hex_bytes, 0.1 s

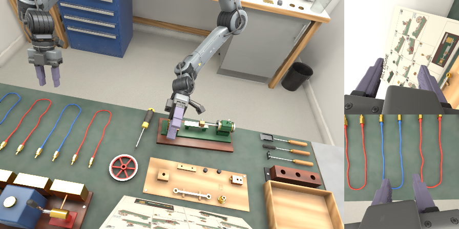R -383 602 566, 0 91 -42, -100 0 1, 40. L 79 565 368, -18 0 -98, -8 100 2, 64. Base. Camera 768, 10 79 60, 99 -13 0

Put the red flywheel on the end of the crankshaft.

80080080080080080093780080080080080080052895D80D83B
